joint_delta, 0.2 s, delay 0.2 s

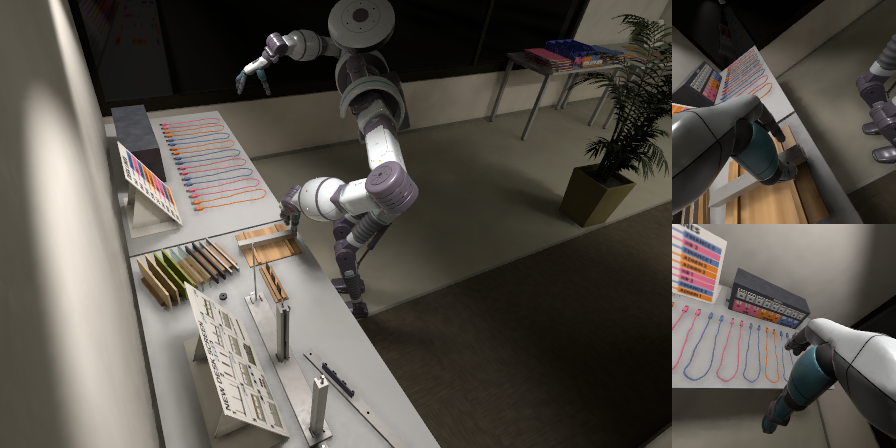R joints 21 86 9 132 -113 71 -136, 561 -407 351, 0 0 -100, 100 0 0, 119, tips 21 -14 152, 30 130 154, 6 130 155. L joints 73 94 -92 134 86 -26 -39, 350 314 72, 0 -1 -100, -38 92 0, 26, tips 22 -26 154, 22 -90 155, 8 -55 93. Torso joints 481. Base. Camera 309 1618 1150, -9 -77 -63, -100 5 8

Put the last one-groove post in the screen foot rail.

R500499501500500501499500t500500500i500500500m500500500 L478475488473479526496499t500500500i500500500m500501500 B500500500
